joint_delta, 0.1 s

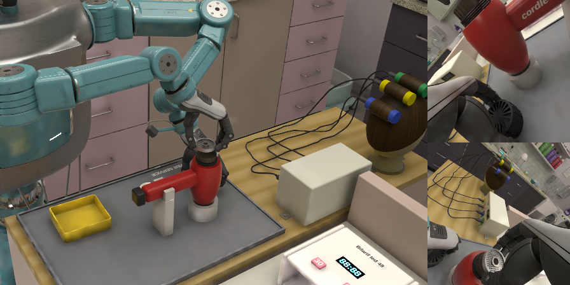R joints 110 -10 -90 69 -102 60 -145, 521 194 207, 0 0 -100, 66 75 0, 38, tips 15 19 124, 21 73 125, 4 73 125. L joints 106 61 -124 133 31 -73 105, 452 267 31, 0 0 -100, -96 -27 0, 67, tips 15 -6 124, 21 -88 125, 4 -87 125. Torso joints 229. Base. Camera 1184 -571 855, -54 65 -54, 74 67 7

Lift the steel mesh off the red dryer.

R539559478636446553707485t501510499i499492499m500497499 Lt500500500i500500500m500500500 B500500500
